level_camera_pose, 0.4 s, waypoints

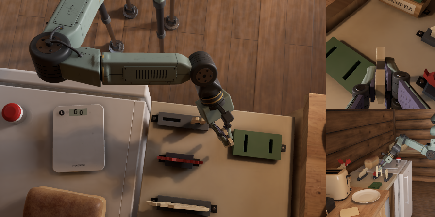R 176 948 84, 35 71 -62, -87 0 -49, 8. Base. Camera 1084, -1 99 17, 100 1 0
R544737271535571438413500451008 B500500500

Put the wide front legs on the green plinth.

R565737269504571429400500495000
